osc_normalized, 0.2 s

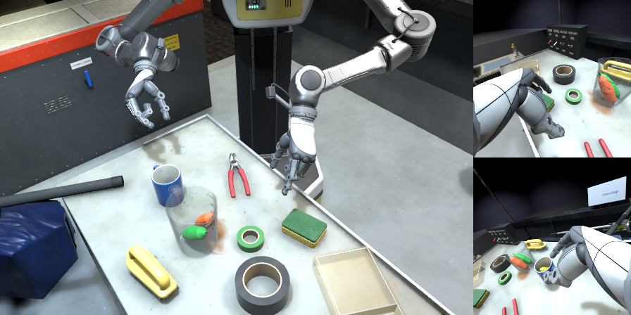R 557 -347 187, 62 52 -59, 66 -75 3, 20, tips 14 26 134, 16 76 135, 7 47 80, -11 43 71. L 734 -48 120, 12 -45 -88, -97 -22 -2, 55, tips 11 -2 134, 17 -99 136, 7 -47 80, -11 -43 72. Camera 1418 -155 796, -75 1 -66, 5 100 -5

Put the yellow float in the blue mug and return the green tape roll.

[0.001, 0.004, 0.003, 0.000, 0.000, 0.000, 0.63, 0.000, 0.000, 0.000, 0.000, 0.000, 0.000, 0.000, 0.000, 0.000, 0.000, 0.000, 0.000, -0.006, -0.001, 0.002, 0.000, 0.000, 0.000, -0.07, 0.000, 0.000, 0.000, 0.000, 0.000, 0.000, 0.000, 0.000, 0.000, 0.000, 0.000, 0.000]
